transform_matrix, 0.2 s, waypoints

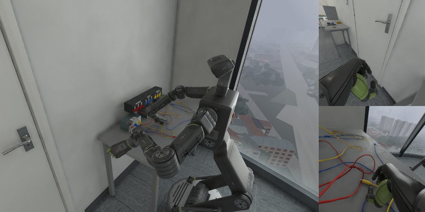R 503 -162 784, 26 -31 -91, -77 -64 0, 11, tips 18 28 107, 18 65 108, 6 43 74, -10 40 66, -22 39 59. L 477 427 911, 60 -22 -77, -34 -94 0, 12, tips 17 -28 106, 18 -66 108, 7 -44 74, -10 -41 66, -21 -39 60. Base. Camera -107 946 1609, 44 -77 -46, -86 -51 5
right matrix: 0.585 -0.768 0.261 0.503 -0.702 -0.641 -0.311 -0.162 0.406 -0.001 -0.914 0.784; gripper: 0.011; thumb: 0.018 0.028 0.107; index: 0.018 0.065 0.108; middle: 0.006 0.043 0.074; ring: -0.010 0.040 0.066; little: -0.022 0.039 0.059
left matrix: 0.721 -0.339 0.604 0.477 -0.259 -0.941 -0.219 0.427 0.642 0.001 -0.767 0.911; gripper: 0.012; thumb: 0.017 -0.028 0.106; index: 0.018 -0.066 0.108; middle: 0.007 -0.044 0.074; ring: -0.010 -0.041 0.066; little: -0.021 -0.039 0.060
base: 0.000 0.000 0.000

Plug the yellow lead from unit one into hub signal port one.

right matrix: 0.588 -0.765 0.262 0.503 -0.699 -0.644 -0.311 -0.174 0.407 0.000 -0.914 0.773; gripper: 0.005; thumb: 0.018 0.032 0.105; index: 0.018 0.062 0.106; middle: 0.006 0.043 0.073; ring: -0.010 0.041 0.066; little: -0.021 0.039 0.058
left matrix: 0.722 -0.339 0.603 0.477 -0.260 -0.941 -0.219 0.427 0.642 0.001 -0.767 0.911; ring: -0.010 -0.040 0.065
